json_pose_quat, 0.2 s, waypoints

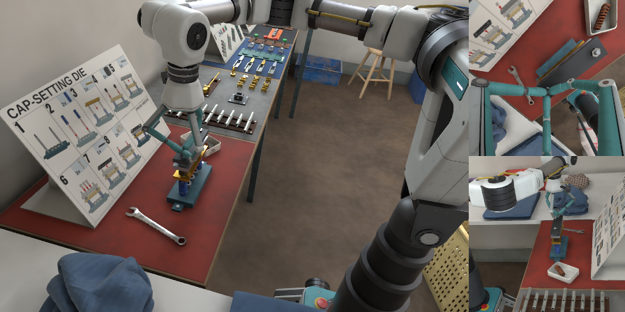R 536 16 126, 0 0 -100, -95 -31 0, 7, tips 0 -8 166, 9 5 167, -9 5 167. Base. Camera 313 574 597, 15 -79 -60, -96 -25 9
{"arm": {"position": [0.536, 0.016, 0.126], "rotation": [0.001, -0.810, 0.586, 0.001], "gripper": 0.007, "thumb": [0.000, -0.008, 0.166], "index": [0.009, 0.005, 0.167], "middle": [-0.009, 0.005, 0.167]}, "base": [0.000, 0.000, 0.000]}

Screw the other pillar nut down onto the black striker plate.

{"arm": {"position": [0.536, 0.016, 0.125], "rotation": [0.002, -0.575, 0.818, 0.001], "gripper": 0.000, "thumb": [0.000, -0.003, 0.164], "index": [0.002, 0.002, 0.163], "middle": [-0.003, 0.001, 0.164]}}
